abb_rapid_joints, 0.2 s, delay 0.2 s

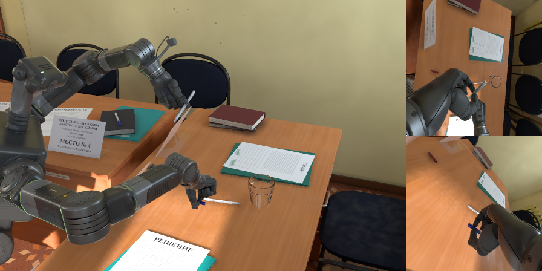R joints -35 113 54 102 -72 46 161, 582 -313 53, 10 -6 -99, 71 70 3, 0, tips 18 36 106, 19 56 108, 7 45 66, -10 42 59, -22 40 53. L joints 139 3 -83 66 97 -78 155, 617 -147 309, 29 -85 -44, -39 -53 75, 0, tips 18 -36 106, 19 -53 108, 7 -45 63, -10 -43 56, -22 -42 51. Torso joints 90. Camera 160 -1347 865, 35 82 -46, 92 -40 -1
T_ROB_R: MoveAbsJ [-34.7,113.0,54.0,102.0,-72.0,46.3,161.0], vmax, fine, tool0;
T_ROB_R: g_MoveTo 0.0;
T_ROB_R: Set_thumb [17.8,35.7,106.3];
T_ROB_R: Set_index [19.0,56.1,107.8];
T_ROB_R: Set_middle [6.6,44.6,65.9];
T_ROB_R: Set_ring [-9.7,41.7,58.6];
T_ROB_R: Set_little [-21.7,40.5,53.2];
T_ROB_L: MoveAbsJ [139.5,3.3,-83.0,65.9,97.1,-77.7,154.6], vmax, fine, tool0;
T_ROB_L: g_MoveTo 0.0;
T_ROB_L: Set_thumb [17.5,-36.4,105.9];
T_ROB_L: Set_index [19.1,-52.5,107.7];
T_ROB_L: Set_middle [6.5,-45.0,62.6];
T_ROB_L: Set_ring [-10.0,-42.8,55.6];
T_ROB_L: Set_little [-21.8,-41.7,51.2];
Set_torso [89.9];

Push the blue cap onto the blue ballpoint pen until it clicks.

T_ROB_R: MoveAbsJ [-30.5,109.4,62.4,95.1,-54.2,54.4,156.0], vmax, fine, tool0;
T_ROB_R: Set_thumb [18.1,42.2,103.3];
T_ROB_R: Set_index [20.0,50.7,104.7];
T_ROB_R: Set_middle [6.6,44.9,63.8];
T_ROB_R: Set_ring [-10.3,42.8,56.4];
T_ROB_R: Set_little [-21.5,41.5,52.0];
T_ROB_L: MoveAbsJ [138.9,3.9,-85.8,72.9,86.8,-68.3,150.1], vmax, fine, tool0;
T_ROB_L: g_MoveTo 0.4;
T_ROB_L: Set_thumb [19.6,-44.3,101.8];
T_ROB_L: Set_index [20.5,-44.5,102.7];
T_ROB_L: Set_middle [6.5,-45.1,62.5];
T_ROB_L: Set_ring [-10.1,-43.0,55.2];
T_ROB_L: Set_little [-21.2,-40.8,51.9];
